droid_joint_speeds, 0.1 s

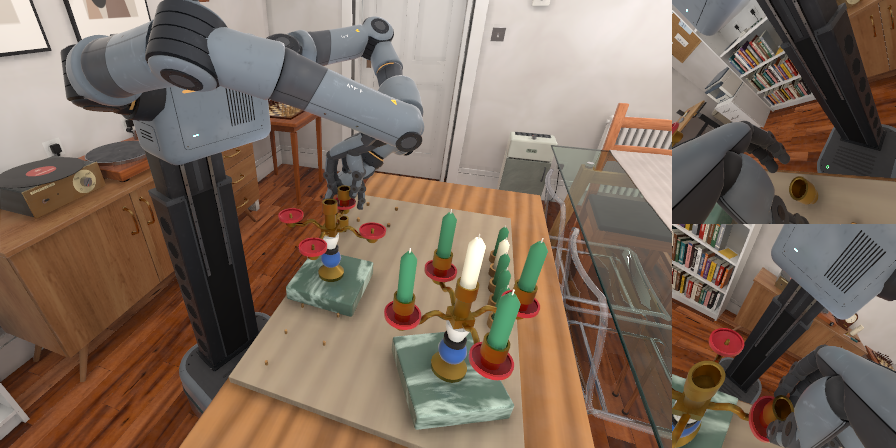R joints 106 20 -108 69 -30 89 48, 411 95 216, 0 -1 -100, -100 -8 0, 21, tips 16 27 124, 25 66 125, 6 63 123, -14 43 56. L joints 63 93 -99 119 -54 52 72, 317 210 89, 1 0 -100, 50 86 1, 61, tips 17 -8 124, 27 -86 124, 6 -86 124, -13 -40 66. Torso joints 742. Base. Camera 868 -441 567, -57 63 -53, 75 67 -1

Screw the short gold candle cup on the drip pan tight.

[-0.08, 0.67, -0.02, 0.78, 0.28, -1.20, 1.45, 0.93, 0.000, -0.014, 0.006, 0.000, 0.000, 0.000, 0.000, 0.000, 0.000, 0.000, 0.000, 0.000, -0.01, 0.01, 0.00, 0.01, 0.00, 0.00, -0.01, 0.36, 0.000, 0.000, 0.000, 0.000, 0.000, 0.000, 0.000, 0.000, 0.000, 0.000, 0.000, 0.000, 0.000, 0.000, 0.000, 0.00]
